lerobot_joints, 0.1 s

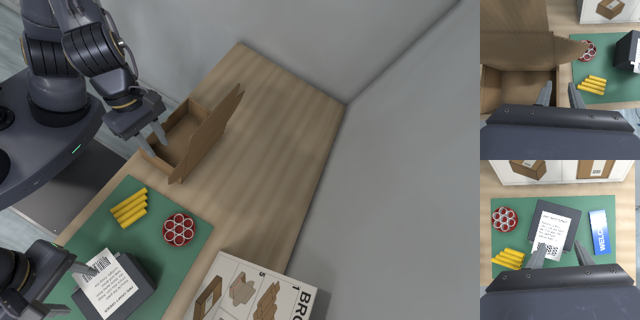R joints -33 17 -25 98 -19 47 13, 518 -181 926, 40 3 -92, 9 -100 1, 56. L joints -34 7 -9 110 -35 47 34, 458 127 954, 50 -5 -87, -12 -99 -1, 32. Torso joints 366. Base. Camera 651 -56 1461, -2 47 -88, 84 48 24
{"right_j1.pos": -33.3, "right_j2.pos": 17.3, "right_j3.pos": -24.7, "right_j4.pos": 98.4, "right_j5.pos": -19.5, "right_j6.pos": 46.5, "right_j7.pos": 12.5, "right_grip.pos": 51, "left_j1.pos": -34.5, "left_j2.pos": 6.7, "left_j3.pos": -9.3, "left_j4.pos": 110.3, "left_j5.pos": -35.4, "left_j6.pos": 46.5, "left_j7.pos": 34.2, "left_grip.pos": 29, "t1.pos": 366.2, "forward.pos": 0.0, "left.pos": 0.0, "turn_left.pos": 0.0}

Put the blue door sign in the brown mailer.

{"right_j1.pos": -24.4, "right_j2.pos": 21.8, "right_j3.pos": -23.4, "right_j4.pos": 89.5, "right_j5.pos": -12.9, "right_j6.pos": 55.5, "right_j7.pos": -0.1, "right_grip.pos": 56, "left_j1.pos": -29.0, "left_j2.pos": 4.8, "left_j3.pos": -10.1, "left_j4.pos": 107.0, "left_j5.pos": -26.9, "left_j6.pos": 49.2, "left_j7.pos": 12.7, "left_grip.pos": 29, "t1.pos": 366.2, "forward.pos": 0.1, "left.pos": 0.0, "turn_left.pos": 0.0}
